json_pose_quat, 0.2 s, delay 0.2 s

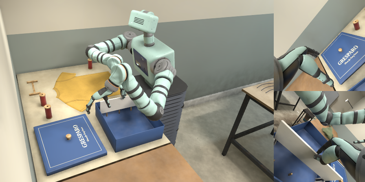R 354 223 153, 2 9 -100, 5 99 9, 0, tips 14 34 103, 14 46 104, 5 38 53. L 557 396 254, 0 0 -100, -100 1 0, 81, tips 13 10 103, 18 -89 104, 3 -90 105. Base. Camera 846 1207 923, -43 -72 -55, -88 46 8
{"right": {"position": [0.354, 0.223, 0.153], "rotation": [0.009, 0.027, 0.999, 0.046], "gripper": 0.000, "thumb": [0.014, 0.034, 0.103], "index": [0.014, 0.046, 0.104], "middle": [0.005, 0.038, 0.053]}, "left": {"position": [0.557, 0.396, 0.254], "rotation": [0.001, 0.704, -0.710, 0.002], "gripper": 0.081, "thumb": [0.013, 0.010, 0.103], "index": [0.018, -0.089, 0.104], "middle": [0.003, -0.090, 0.105]}, "base": [0.000, 0.000, 0.000]}

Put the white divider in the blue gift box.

{"right": {"position": [0.354, 0.223, 0.148], "thumb": [0.018, 0.061, 0.087], "index": [0.020, 0.018, 0.087]}}
